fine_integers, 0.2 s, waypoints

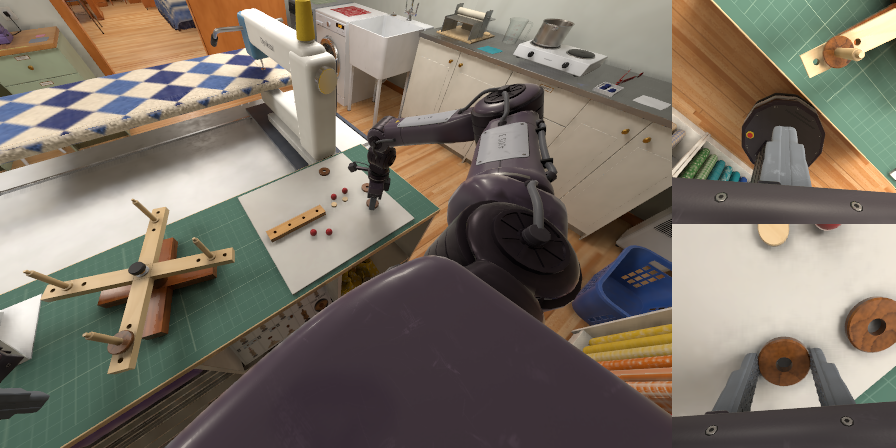R 417 -540 24, 0 0 -100, 58 -81 0, 46. L 384 264 263, 0 0 -100, 50 -86 0, 0. Base. Head -44 54. Camera 108 -52 657, 42 -41 -81, -69 -72 0
41688,-53953,2351,-29893,-9560,-17,4622,38434,26389,26318,-30314,-8209,-48,0,0,0,0,-7638,9434

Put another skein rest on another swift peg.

41718,-53831,3125,-29897,-9570,-21,3645,38429,26379,26323,-30311,-8209,-49,0,1,-1,-3,-7634,9434
